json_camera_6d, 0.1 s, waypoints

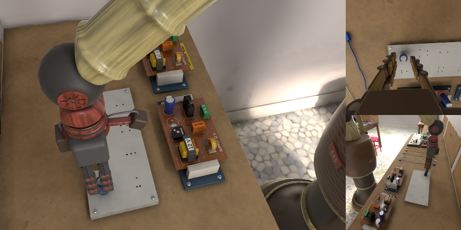R -142 114 635, -7 59 81, -26 -79 55, 37. Camera 676, 7 -59 -80
{"arm": {"position": [-0.142, 0.114, 0.635], "rotation": [-0.964, 0.172, -0.205, -0.259, -0.791, 0.555], "gripper": 0.037}}

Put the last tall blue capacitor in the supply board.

{"arm": {"position": [-0.142, 0.118, 0.639], "rotation": [-0.964, 0.166, -0.208, -0.256, -0.792, 0.555], "gripper": 0.038}}
